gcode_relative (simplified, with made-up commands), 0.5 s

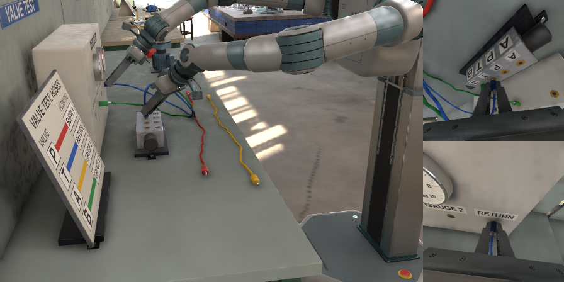R 932 -205 128, 70 0 -71, 0 -100 0, 15. L 805 58 95, 55 -45 -70, 64 77 1, 14. Base. Camera 804 1400 526, -14 -92 -38, -99 16 -2

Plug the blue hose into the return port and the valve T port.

T1 G91 G1 X-10.0 Y-0.1 Z0.6 A0.3 B0.9 C0.1 S0.0
T2 G91 G1 X-0.5 Y-0.1 Z5.5 A-0.3 B-0.4 C0.2 S0.0
M100 (base) -0.3 0.0 0.0
